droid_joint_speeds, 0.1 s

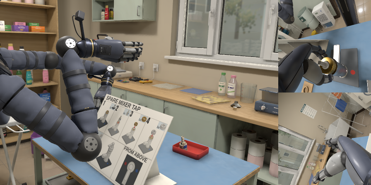R joints 46 16 -21 142 -3 -96 127, 522 -143 503, 79 60 11, 61 -78 -17, 96, tips 15 -12 123, 21 106 124, 4 106 125, -13 107 122, -28 104 102. L joints 86 33 -97 60 127 -92 -108, 556 203 145, 0 0 -100, 68 73 0, 53, tips 15 -12 124, 24 -80 125, 6 -81 125, -10 -43 56, -22 -42 51. Torso joints 733. Base. Camera 82 -1023 527, 49 85 -21, 87 -49 3

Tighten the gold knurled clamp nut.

[0.06, -0.01, 0.02, -0.01, 0.03, -0.04, -0.01, 0.00, 0.000, 0.000, 0.000, 0.000, 0.000, 0.000, 0.000, 0.000, 0.000, 0.000, 0.000, 0.000, 0.000, 0.000, 0.000, -0.04, 0.77, 0.12, 1.03, -0.11, 1.42, 1.84, 0.42, 0.000, 0.000, 0.000, 0.000, 0.000, 0.000, 0.000, 0.000, 0.000, 0.000, -0.008, -0.017, -0.011, 0.000, -0.017, -0.017, 0.000, 0.000, 0.00]
